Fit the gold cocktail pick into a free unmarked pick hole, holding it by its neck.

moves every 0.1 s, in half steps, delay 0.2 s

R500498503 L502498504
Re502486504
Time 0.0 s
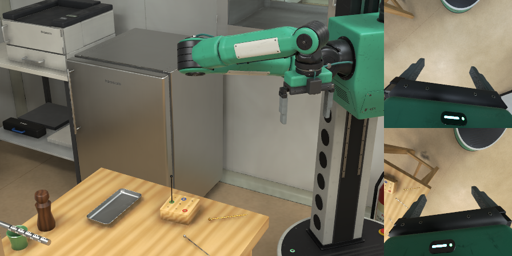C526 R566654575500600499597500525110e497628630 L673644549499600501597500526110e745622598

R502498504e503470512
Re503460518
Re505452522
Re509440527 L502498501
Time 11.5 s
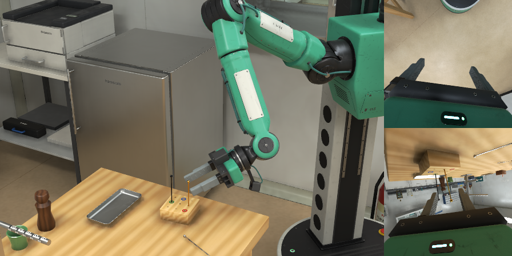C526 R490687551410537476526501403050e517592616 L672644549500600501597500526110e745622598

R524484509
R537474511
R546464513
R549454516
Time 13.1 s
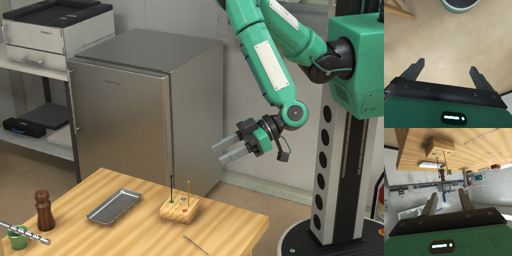C526 R508668556410538476526501403050e524579623 L673644549500600501597500526110e745622598

hold
hold
hold
hold
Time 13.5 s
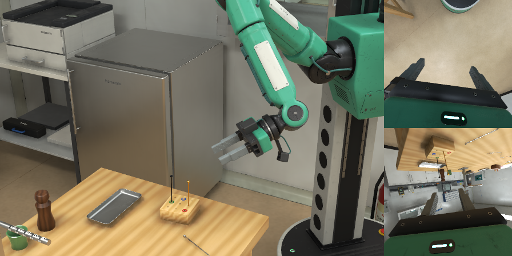C526 R508668556410538476526501403050e524579623 L672644549500600501597500526110e745622598

done
